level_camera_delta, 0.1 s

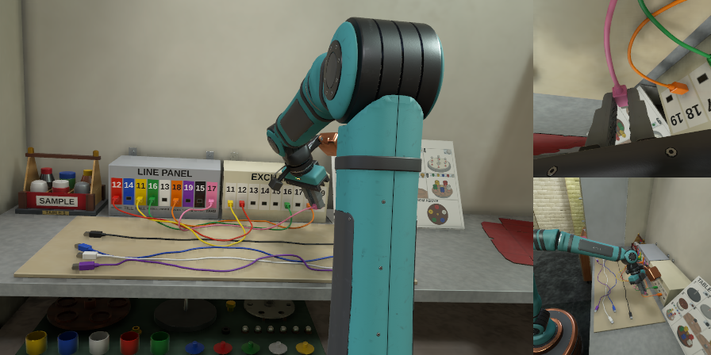R 151 286 1167, 41 81 41, -70 0 71, 14. Camera 381, 1 19 98, 100 -6 0

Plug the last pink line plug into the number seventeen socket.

R489497518500477501486
